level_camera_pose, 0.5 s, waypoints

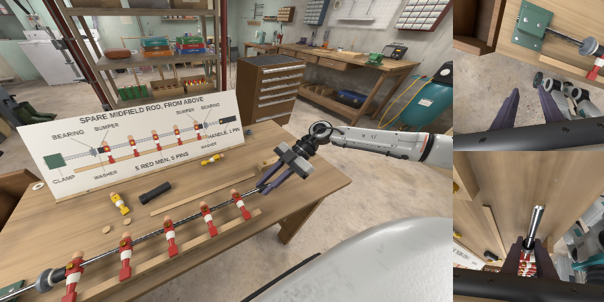R 129 454 311, -65 70 -30, 42 1 -91, 26. L -450 388 -106, 10 99 -9, 61 1 80, 42. Base. Head -25 42. Camera 1353, 0 67 74, 100 0 0
R532613328435570470542501409026 L387597223510599491561501580042 B500500500 E500500

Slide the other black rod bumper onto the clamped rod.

R532613328435570470543501410046 L388597223
